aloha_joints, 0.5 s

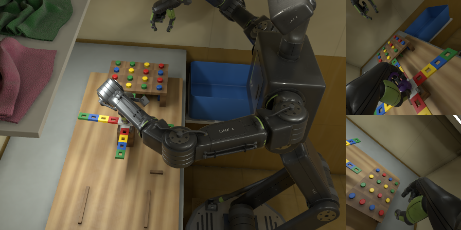R joints 50 71 -16 121 73 -98 35, 421 -354 278, 0 0 -100, 100 0 0, 21, tips 15 21 125, 15 72 125, 6 43 74, -10 40 66, -21 39 59. L joints 86 22 -86 70 116 -69 -59, 521 11 136, 1 0 -100, 19 98 0, 22, tips 19 -33 123, 22 -72 125, 3 -69 124, -13 -66 121, -28 -68 110. Torso joints 433. Base. Camera 388 1103 1161, -2 -74 -67, -100 -3 6
[1.497, 0.380, -1.502, 1.229, 2.022, -1.199, -1.023, 0.23, 0.019, -0.033, 0.123, 0.022, -0.072, 0.125, 0.003, -0.069, 0.124, -0.013, -0.066, 0.121, -0.028, -0.068, 0.110, 0.877, 1.246, -0.274, 2.117, 1.283, -1.708, 0.608, 0.22, 0.015, 0.021, 0.125, 0.015, 0.072, 0.125, 0.006, 0.043, 0.074, -0.010, 0.040, 0.066, -0.021, 0.039, 0.059, 0.433, 0.000, 0.000, 0.000]

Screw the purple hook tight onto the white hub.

[1.487, 0.365, -1.483, 1.197, 2.030, -1.239, -1.072, 0.08, 0.014, -0.059, 0.112, 0.021, -0.055, 0.121, 0.005, -0.060, 0.122, -0.013, -0.066, 0.121, -0.028, -0.068, 0.110, 0.878, 1.245, -0.275, 2.118, 1.283, -1.709, 0.609, 0.22, 0.015, 0.021, 0.124, 0.015, 0.072, 0.125, 0.006, 0.043, 0.075, -0.010, 0.040, 0.067, -0.020, 0.039, 0.060, 0.433, 0.000, 0.000, 0.000]
